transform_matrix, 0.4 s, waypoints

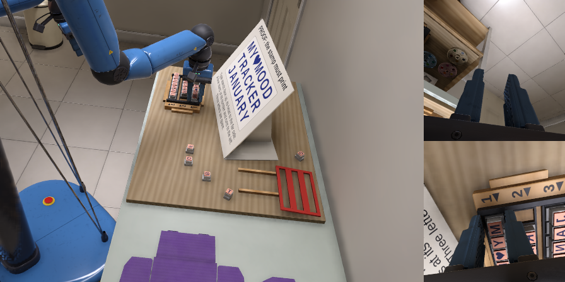R 503 -232 60, 0 0 -100, -67 74 0, 28. L 298 140 127, 25 -7 -97, 23 97 -1, 28. Base. Camera -299 -960 839, 59 46 -67, 69 -71 12
right matrix: -0.741 -0.671 -0.001 0.503 -0.671 0.741 -0.002 -0.232 0.002 0.000 -1.000 0.060; gripper: 0.028
left matrix: -0.939 0.232 0.252 0.298 0.223 0.973 -0.065 0.140 -0.260 -0.005 -0.966 0.127; gripper: 0.028
base: 0.000 0.000 0.000

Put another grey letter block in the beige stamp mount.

right matrix: -0.741 -0.671 0.001 0.503 -0.671 0.741 0.000 -0.233 -0.001 -0.001 -1.000 0.074
left matrix: -0.939 0.232 0.252 0.298 0.223 0.973 -0.065 0.141 -0.260 -0.005 -0.965 0.127
